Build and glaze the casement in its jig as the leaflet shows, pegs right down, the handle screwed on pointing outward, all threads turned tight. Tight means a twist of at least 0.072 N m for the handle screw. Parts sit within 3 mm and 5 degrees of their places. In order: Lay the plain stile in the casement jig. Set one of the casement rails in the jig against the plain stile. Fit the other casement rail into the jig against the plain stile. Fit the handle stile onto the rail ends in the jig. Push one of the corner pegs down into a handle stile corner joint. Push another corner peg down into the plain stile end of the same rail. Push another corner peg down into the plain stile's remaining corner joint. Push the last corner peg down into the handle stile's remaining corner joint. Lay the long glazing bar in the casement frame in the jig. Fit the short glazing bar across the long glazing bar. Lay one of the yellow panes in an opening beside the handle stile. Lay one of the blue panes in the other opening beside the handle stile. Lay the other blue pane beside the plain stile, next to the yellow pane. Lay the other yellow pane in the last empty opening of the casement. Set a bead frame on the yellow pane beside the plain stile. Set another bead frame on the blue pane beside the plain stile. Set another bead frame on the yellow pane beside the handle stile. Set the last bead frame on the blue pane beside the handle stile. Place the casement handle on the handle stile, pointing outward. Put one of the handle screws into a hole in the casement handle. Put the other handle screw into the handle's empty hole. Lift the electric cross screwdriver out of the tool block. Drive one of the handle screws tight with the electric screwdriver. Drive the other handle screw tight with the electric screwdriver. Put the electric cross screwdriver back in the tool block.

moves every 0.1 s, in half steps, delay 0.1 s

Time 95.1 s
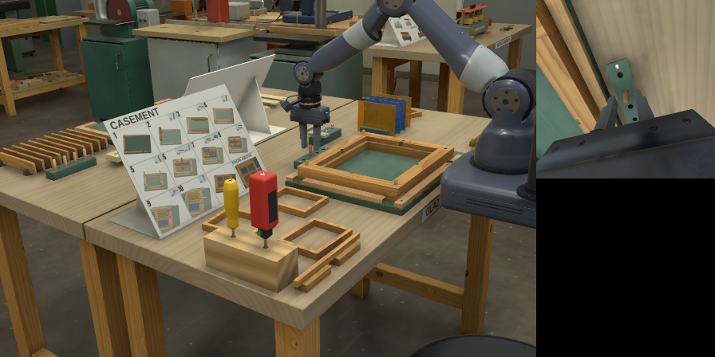C522 R523648674501600500420500560032e579536638

R504498499500500500468
hold
hold
hold
hold
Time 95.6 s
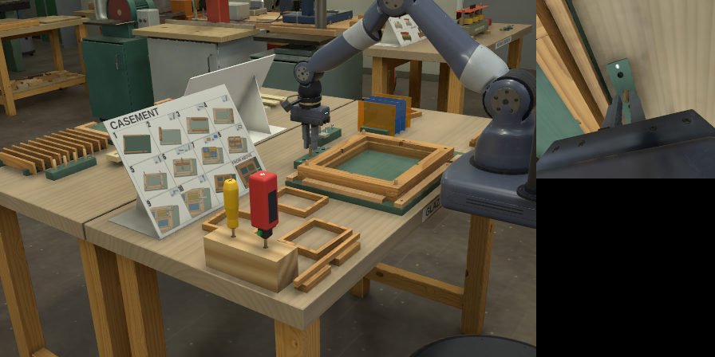C522 R523648673501600500420500560011e579536638

hold
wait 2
R502478501
R502456501
R502438499
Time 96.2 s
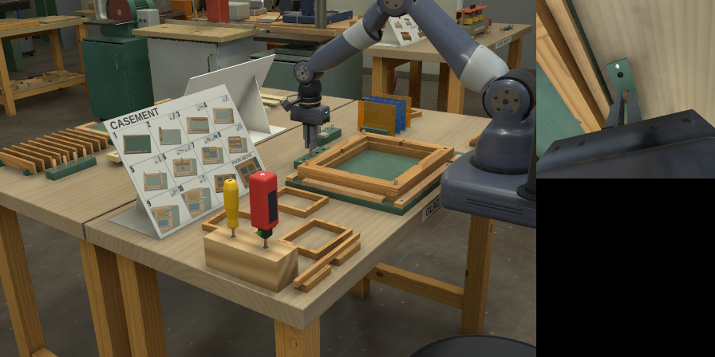C522 R523647674501600500420501560008e579535638

R504434499
R514438498
R530450495
R557470489
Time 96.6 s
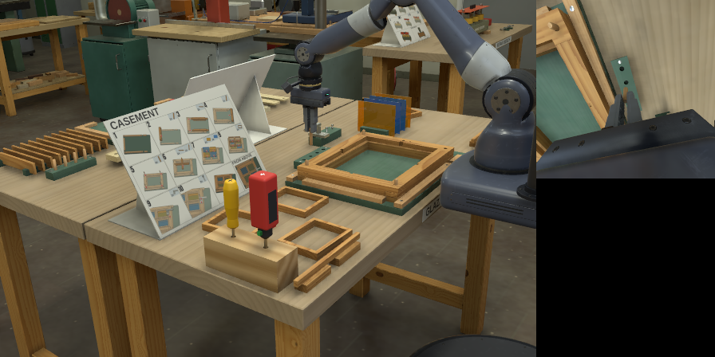C522 R524633674500600500420500560008e584529635

R583488484
R605496482
R617498480
R621498479
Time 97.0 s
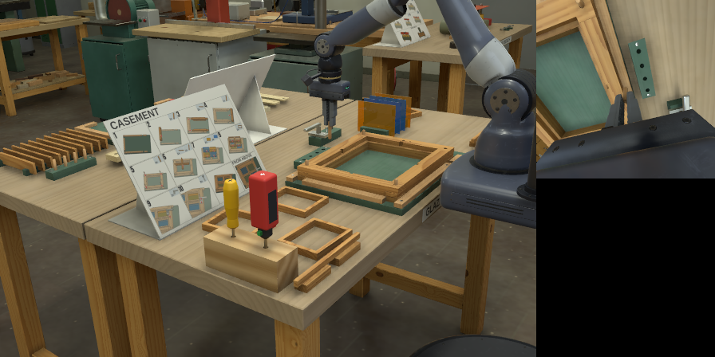C522 R540629671500600500420500560008e595519631

R620498477
R619500478
R623500478
R619498480
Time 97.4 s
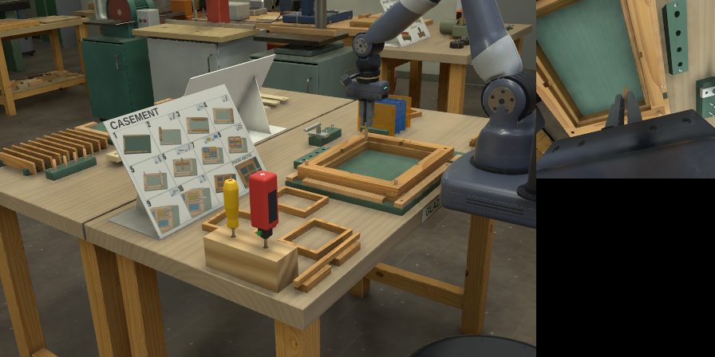C522 R566629665500600500420500560008e611510626

R621498479
R617500480
R617500480
R611500482
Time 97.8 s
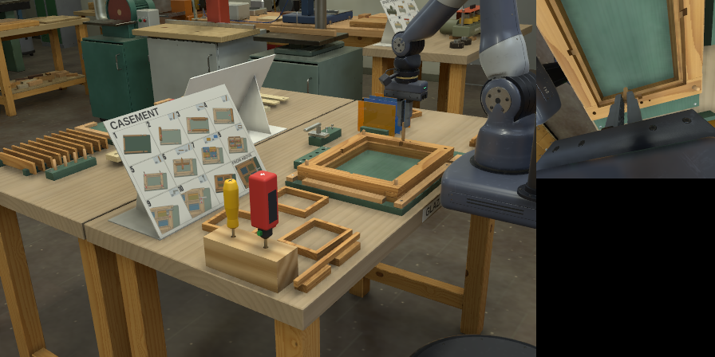C522 R592629661500600500420500560008e625505618

R601500483
R581504486499500498500
R560508491
R534514496
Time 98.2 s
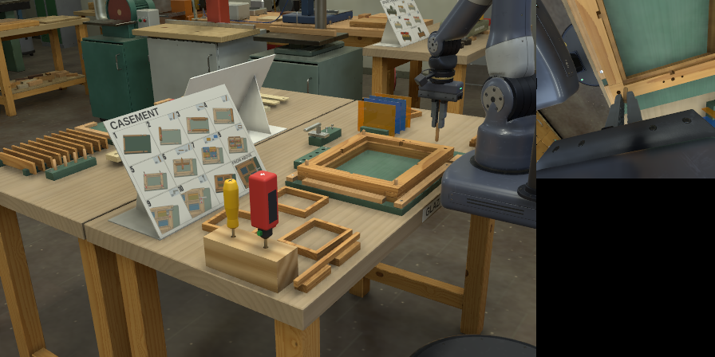C522 R614629656499600500420500561008e634502611

R515518500
R504514501
hold
hold
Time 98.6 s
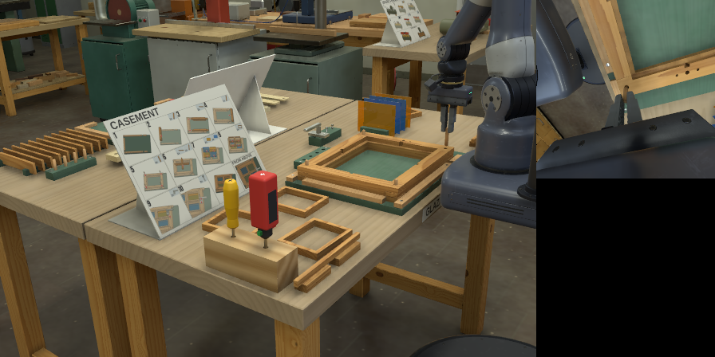C522 R619633656500600500420501560008e634503613

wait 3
R499500502
R499502502
hold
R500500500
